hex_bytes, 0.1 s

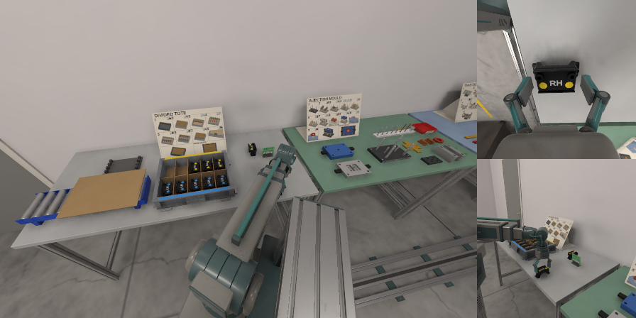R 212 754 574, 0 100 0, -21 0 98, 84. Base. Camera 799, 0 70 71, 100 0 0

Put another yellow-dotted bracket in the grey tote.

8008008008008008001FE800800800
